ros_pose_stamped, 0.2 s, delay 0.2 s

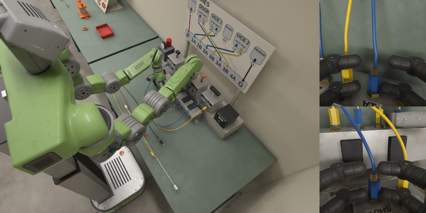R 644 80 123, 1 31 -95, -1 95 31, 12, tips 18 -15 130, 18 13 129, -18 15 130, -18 -15 130. L 558 157 34, 2 -31 -95, -1 95 -31, 29, tips 18 24 131, 18 -21 130, -18 -23 130, -18 17 129. Base. Camera 114 -493 1049, 30 45 -84, 85 -53 2
right_pose: {position: {x: 0.6436, y: 0.0803, z: 0.1233}, orientation: {x: -0.005, y: 0.987, z: 0.157, w: 0.007}}
right_gripper: {position: 0.0120}
right_thumb: {thumb_x: 0.0182, thumb_y: -0.0148, thumb_z: 0.1301}
right_index: {index_x: 0.0184, index_y: 0.0132, index_z: 0.1292}
right_middle: {middle_x: -0.0184, middle_y: 0.0152, middle_z: 0.1296}
right_ring: {ring_x: -0.0184, ring_y: -0.0149, ring_z: 0.1295}
left_pose: {position: {x: 0.5576, y: 0.1571, z: 0.0344}, orientation: {x: -0.006, y: 0.987, z: -0.159, w: 0.010}}
left_gripper: {position: 0.0294}
left_thumb: {thumb_x: 0.0182, thumb_y: 0.0243, thumb_z: 0.1309}
left_index: {index_x: 0.0184, index_y: -0.0211, index_z: 0.1303}
left_middle: {middle_x: -0.0184, middle_y: -0.0225, middle_z: 0.1302}
left_ring: {ring_x: -0.0184, ring_y: 0.0167, ring_z: 0.1285}
base: {forward: 0.0000, left: 0.0000, turn_left: 0.000}

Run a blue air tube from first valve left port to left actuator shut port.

right_pose: {position: {x: 0.6415, y: 0.0799, z: 0.1241}, orientation: {x: -0.006, y: 0.988, z: 0.157, w: 0.005}}
right_gripper: {position: 0.0218}
right_thumb: {thumb_x: 0.0184, thumb_y: -0.0185, thumb_z: 0.1305}
right_index: {index_x: 0.0184, index_y: 0.0192, index_z: 0.1302}
right_middle: {middle_x: -0.0184, middle_y: 0.0192, middle_z: 0.1306}
right_ring: {ring_x: -0.0184, ring_y: -0.0193, ring_z: 0.1311}
left_pose: {position: {x: 0.5590, y: 0.1593, z: 0.0359}, orientation: {x: -0.003, y: 0.988, z: -0.157, w: 0.011}}
left_gripper: {position: 0.0448}
left_thumb: {thumb_x: 0.0182, thumb_y: 0.0303, thumb_z: 0.1319}
left_index: {index_x: 0.0184, index_y: -0.0301, index_z: 0.1307}
left_middle: {middle_x: -0.0184, middle_y: -0.0305, middle_z: 0.1302}
left_ring: {ring_x: -0.0184, ring_y: 0.0424, ring_z: 0.1306}
